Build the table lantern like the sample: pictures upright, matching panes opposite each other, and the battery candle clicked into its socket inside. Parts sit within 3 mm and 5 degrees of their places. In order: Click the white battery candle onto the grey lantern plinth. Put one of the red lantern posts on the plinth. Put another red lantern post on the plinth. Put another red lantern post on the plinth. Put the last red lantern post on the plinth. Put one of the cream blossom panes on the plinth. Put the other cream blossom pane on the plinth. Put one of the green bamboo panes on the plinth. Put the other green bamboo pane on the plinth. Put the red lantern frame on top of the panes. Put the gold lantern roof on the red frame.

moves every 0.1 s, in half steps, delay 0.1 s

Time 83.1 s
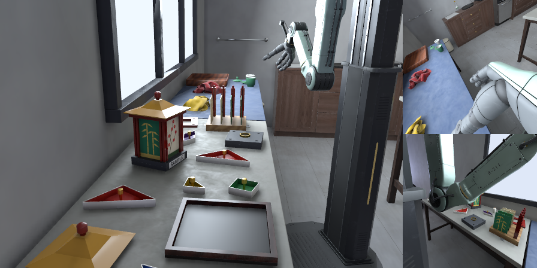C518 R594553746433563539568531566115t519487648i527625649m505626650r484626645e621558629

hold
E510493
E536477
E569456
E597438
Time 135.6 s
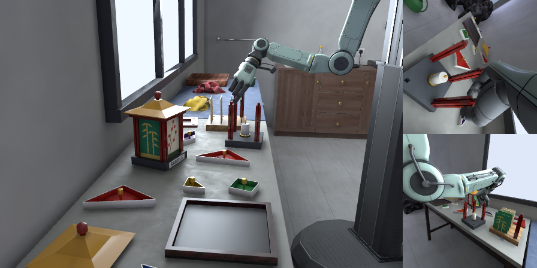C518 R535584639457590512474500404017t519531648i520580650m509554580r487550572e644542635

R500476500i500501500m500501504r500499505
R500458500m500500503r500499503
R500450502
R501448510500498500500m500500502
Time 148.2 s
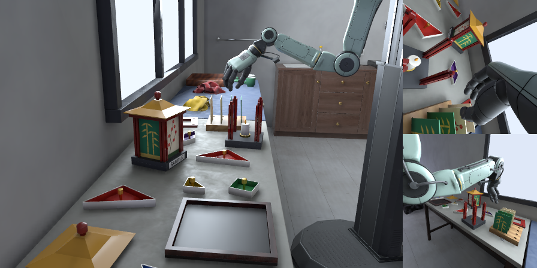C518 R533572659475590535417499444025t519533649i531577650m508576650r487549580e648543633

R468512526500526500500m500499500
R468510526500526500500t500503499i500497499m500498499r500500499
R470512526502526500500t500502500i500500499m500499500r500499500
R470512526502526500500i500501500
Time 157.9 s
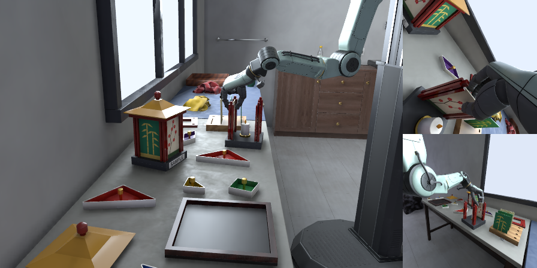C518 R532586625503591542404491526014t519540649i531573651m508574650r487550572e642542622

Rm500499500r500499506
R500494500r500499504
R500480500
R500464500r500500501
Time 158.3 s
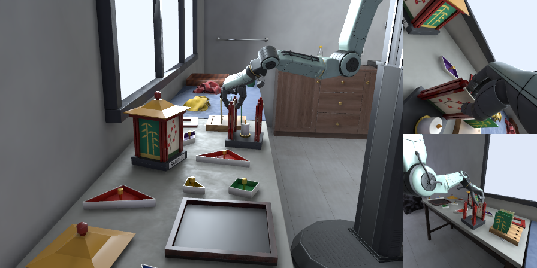C518 R532584625503591542404491525015t519539649i530573650m508573650r487549579e642542622

R499452504
R498448512500498498500
R496446534500496498500
R491448557501496496500
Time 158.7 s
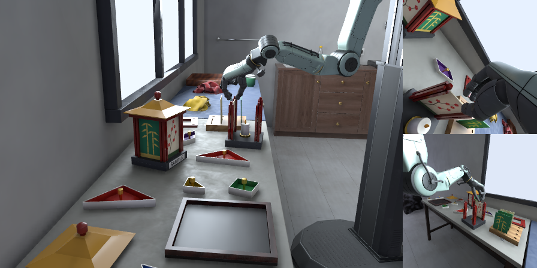C518 R531574627503591542403492524015t519539649i530573650m508573650r487549579e641542622

R486456579501496496500
R484468595501494496500
R483486601501494496500
R483500603502494496500
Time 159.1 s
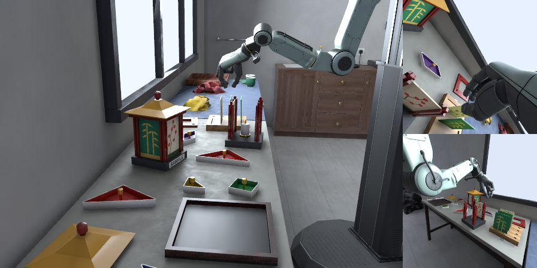C518 R528565645504591542402495520015t519539649i530573650m508573650r487549579e638541625

R485514601502494496500
R483526597500496498500
R484540593500496498500
R487554581502494496500
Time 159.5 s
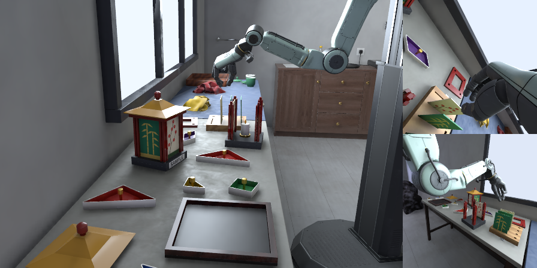C518 R524570668505590542401498516015t519539649i530573650m508573650r487549579e634540631

R490560559502494498500
R493562537500496500500
R496558516502498500500
R500552502
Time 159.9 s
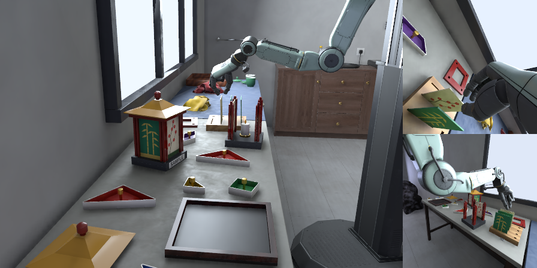C518 R522583680506590543401500513015t519539649i530573650m508573650r487549579e633539635

R501546496
R501536496
R500520498
hold
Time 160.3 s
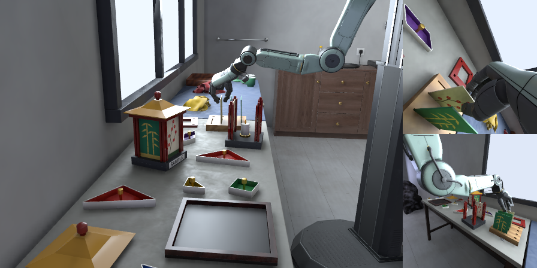C518 R522592680505590544401500513015t519539649i530573650m508573650r487549579e633539635

hold
Rt500502500i500498500
Rt500505500i500495500m500496500
Rt500506500i500493500m500495500
Rt500506500i500493500m500495500
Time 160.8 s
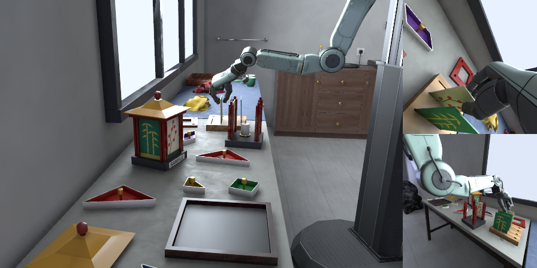C518 R522592680505590544401499513007t520543649i530569651m508570650r487549579e634540635

Rt500506500i500493500m500495500
Rt500506500i500495499m500495500
Rt500502499m500499500
Rt500506497i499496498m500499498r500500499
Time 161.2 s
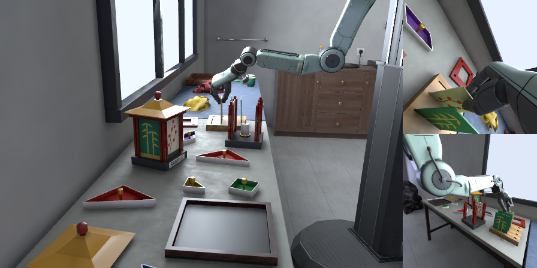C518 R522592680505590544401499513000t519546650i531564651m509565650r487549579e633540635

Rt501510496i499494498m499497498r500500496
R500490500
R500474498t501509497r500500496
R500460498m500498499r500500497
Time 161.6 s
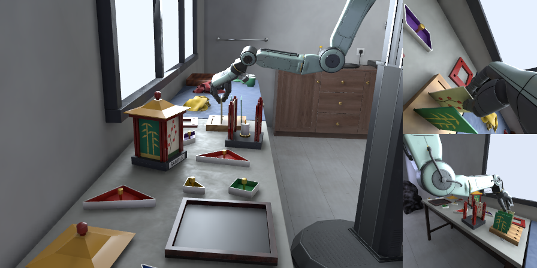C518 R522589680505590544401499513000t520547649i531564651m508565650r487549575e634540635

R500454500r500500497
R501444496r500501497
R502428486500502502500
R505414474t501508498m500496498r500501497
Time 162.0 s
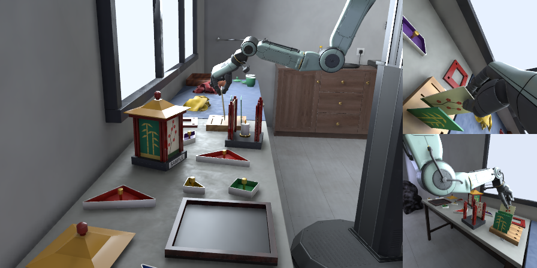C518 R522576678504590544401498513000t519547649i531563651m508566650r487550571e633539635

R509408463500504502500
R510408453502504502500r500501497
R513412447502504502500
R520418442500504502500
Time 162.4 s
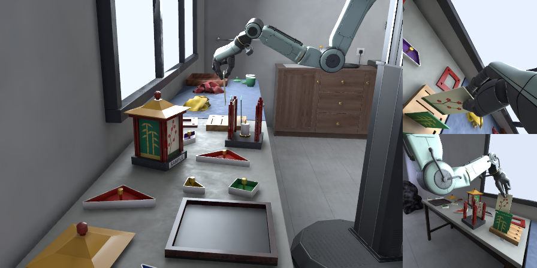C518 R525556668503590544401496515000t519547649i531563651m509566650r487551568e632539632

R528422437500504502500
R539428432500504500500
R547436430500504500500
R552446426500504500500
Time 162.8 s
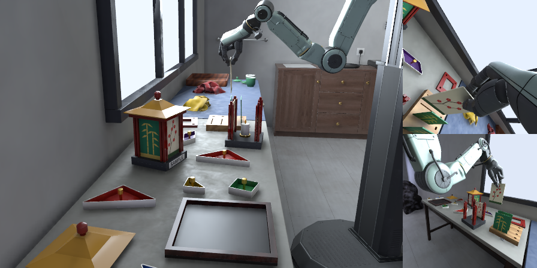C518 R532541656502590544402494518000t519547649i531563651m509566650r487551568e631539629

R554456424
R557470421498504498500
R559482417498504500500
R561500417498504500500
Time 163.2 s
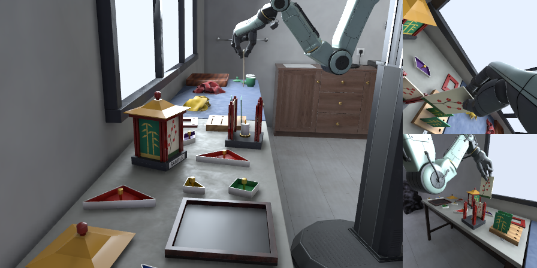C518 R546532636502590544402492520000t519547649i531563651m509566650r487551568e636540622

R561516417498504498500
R552528428
R537538444498502498500
R522542467
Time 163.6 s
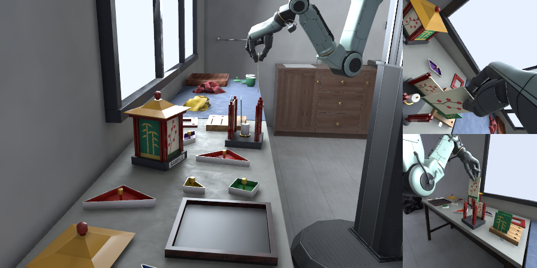C518 R557537622503590543403493522000t519547649i531563651m509566650r487551568e643542620

R510538487
R502524496
R500510498
hold
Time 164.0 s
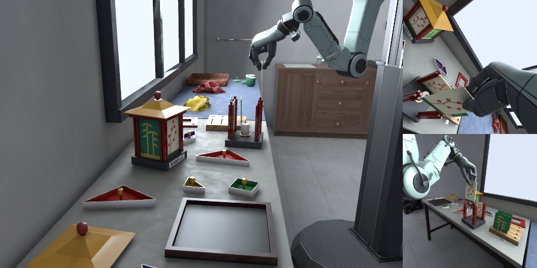C518 R559543619504590543403493522000t519547649i531563651m509566650r487551568e649543621

R500500500t502509497i498495498m499497499r500501499
hold
R498500502500502500500
R494500503502506500500
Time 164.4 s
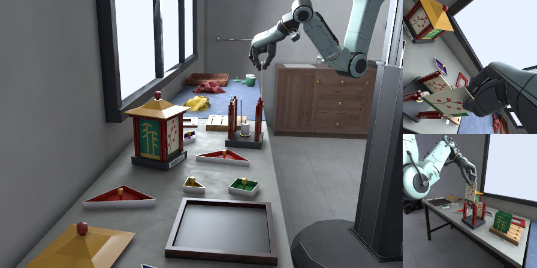C518 R558544619504590542403494523000t519547649i531564650m508566650r487552567e649543621

R492502503502508500500
R492502501502506498500
R494506501500504498500
R496510501500502500500
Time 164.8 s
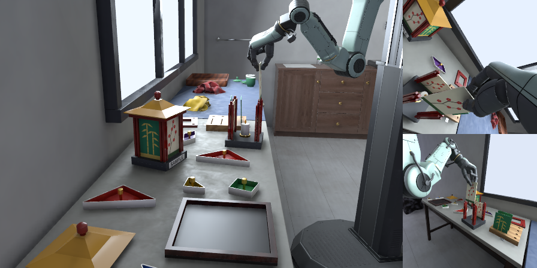C518 R557544619506590543404494527000t519547649i531564650m508566650r487552567e647543620

R500514500
R502516500
R500514500
R500514500
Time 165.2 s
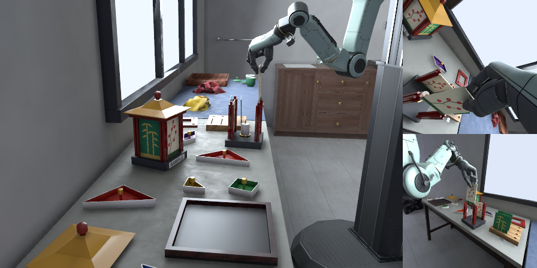C518 R557547620507590543404494528000t519547649i531564650m508566650r487552567e648543621

R500510500
R500504500
hold
hold
R502516498500500502500
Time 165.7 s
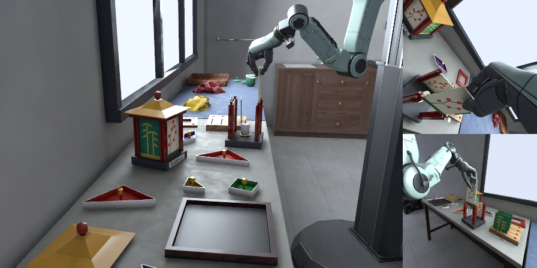C518 R557549620507590543404494528000t519547649i531564650m508566650r487552567e649543621

R506534499501500504500
R508550499501500506500
R508562499501500506500
R504574499
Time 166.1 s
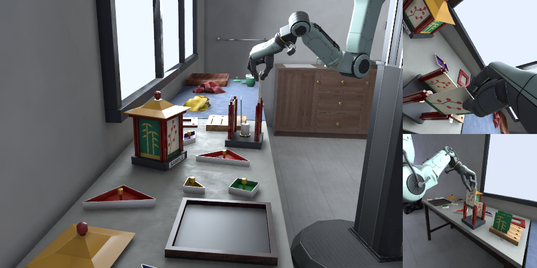C518 R558558619504590544404490528000t519547649i531564650m508566650r487552567e657544625

R502580498500500502500
R502580500
R500576500
R500562500
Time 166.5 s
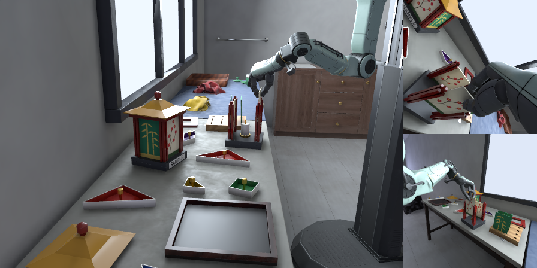C518 R558573619503589545405489528000t519547649i531564650m508566650r487552567e661544627

R500544500
R500528500
R500518500
R500510500
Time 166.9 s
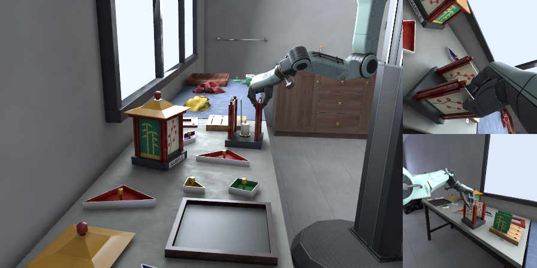C518 R558585619503590544405489528000t519547649i531564650m508566650r487552567e663544628

hold
R502500500
hold
Rt501506498i499496498
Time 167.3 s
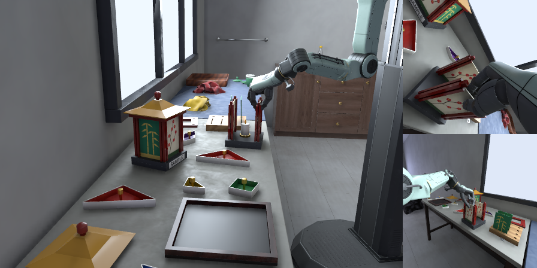C518 R558585619503590544405489528000t519547649i531564650m508566650r487552567e663544628

Rt500502500i500499500m500499500
R500498500t500499500i500501500m500501500
hold
Ri500501500m500501500
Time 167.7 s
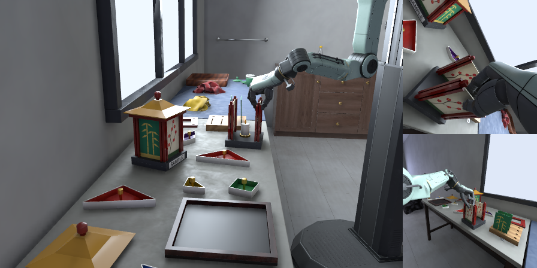C518 R558585619503590544405489528001t519545649i531565651m508567650r487552567e663544628

Rt500499500i500501500m500501500
Rt500497500i500503500m500503500
Rt500494500i500508500m500507500r500499504
Ri500508500m500505500r500497507
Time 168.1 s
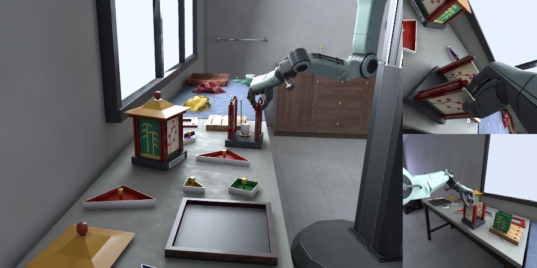C518 R558585619503590544405489528006t519543649i531567650m508569650r487552567e663544628

Ri500505500r500497509
Rr500498507
Rr500500505
Rr500500503
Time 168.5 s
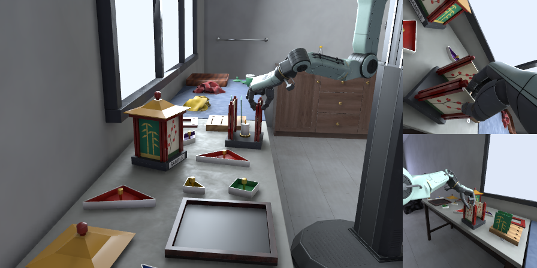C518 R558585619503590544405489528015t519539649i531573650m508573650r487548578e663544628

R500498500
R500484500r500500501
R500466500
R500456502
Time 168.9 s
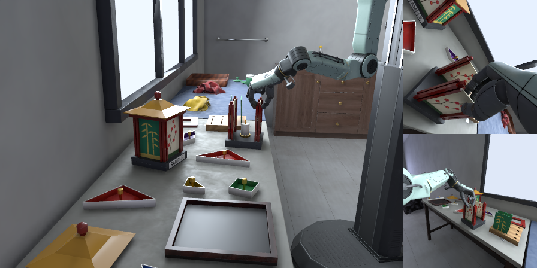C518 R558583619503590544405489528015t519539649i531573650m508573650r487548579e663544628

R497452508
R489448525500498498500
R480448544501496496500
R473454565501494496500
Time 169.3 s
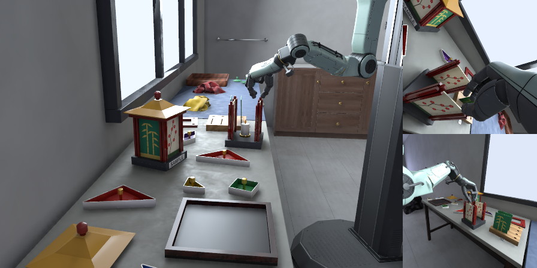C518 R557572623503590544404490527015t519539649i531573650m508573650r487548579e661544627

R467462582501494496500
R464476590499494496500
R462490592500494498500
R464502594500494498500
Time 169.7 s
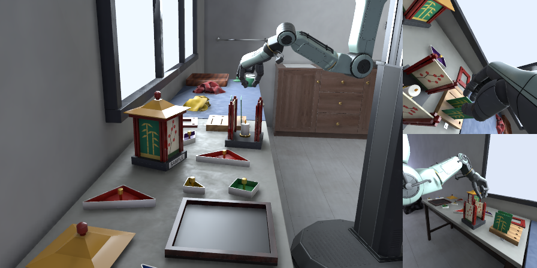C518 R549564641504590543403494522015t519539649i531573650m508573650r487548579e657544627

R464508594501494496500
R464516594501494496500
R464528590500494498500
R465542584500494498500
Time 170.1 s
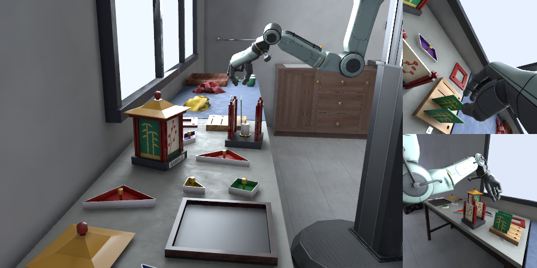C518 R541567662505590543402497518015t519539649i531573650m508573650r487548579e650543629

R468554575500494498500
R477562553500494498500
R485562534500494498500
R494560515
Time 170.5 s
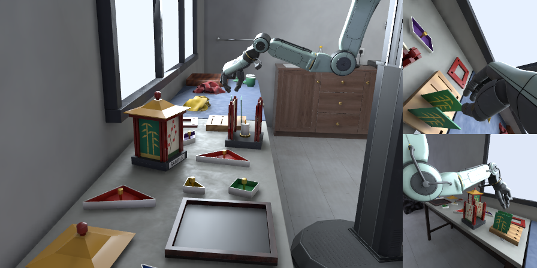C518 R534581678506590543401500513015t519539649i531573650m508573650r487548579e644542633

R498554502
R501546496
R501538496
R500524498
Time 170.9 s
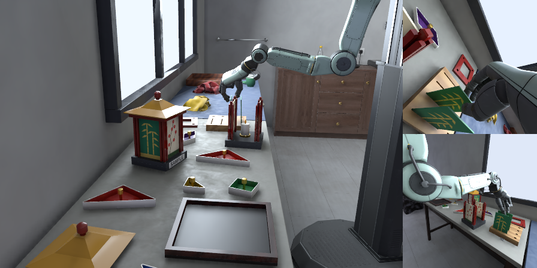C518 R534591678505590543401500512015t519539649i531573650m508573650r487548579e645542633

hold
hold
hold
Rt500504500i500495500m500496500
Rt500506500i500493500m500495500
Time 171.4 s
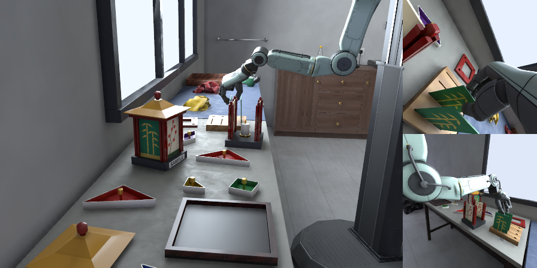C518 R534592678505590543401500512015t519539649i531573650m508573650r487548579e645542633

Ri500493500m500494500
Rt500505500i500493500m500494500
Rt500505500i500494500m500494500
Rt500503500i500496499m500495500
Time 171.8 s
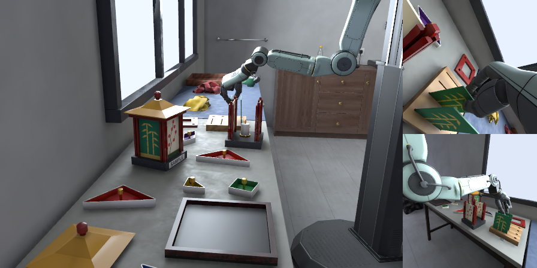C518 R534592678505590543401500512001t519545649i531565651m508566650r487548579e645542633

Rt501504498i499496498m500499498
Rt501509496i499495497m500498497r500500497
R500494500t502511496i499498498m500499498r500500496
R502478500t501510497i499499499
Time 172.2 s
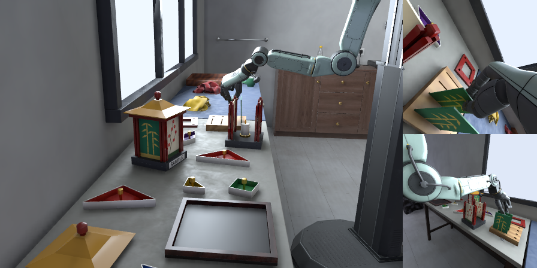C518 R534592678505590543401500512000t519544649i531561650m508563649r487548578e645542633

R502462498r500500497
R500454498500496500500i500499499r500500497
R501446492500486500500
R505434480500476500500t502510497i500500499r500501497
